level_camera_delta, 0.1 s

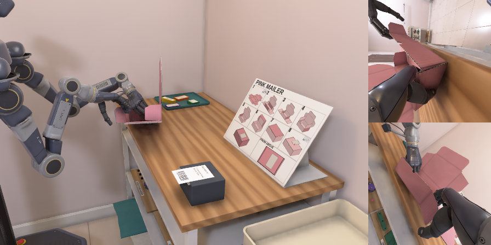R -277 440 1147, 43 90 0, 59 -28 76, 76, tips 16 1 124, 20 92 125, 4 90 126, -13 91 122, -27 93 108. L -195 539 1413, 67 74 2, -5 2 100, 2, tips 19 -40 124, 21 -60 125, 1 -54 120, -14 -48 114, -21 -42 100. Base. Camera 1419, 0 38 93, 100 0 0

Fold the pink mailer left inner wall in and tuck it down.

R478502495507515502497t500502500i502498501m500500500r500500500l500500500 L500505501499499500498t503468483i500509497m503511494r502506496l501502498 B500500500
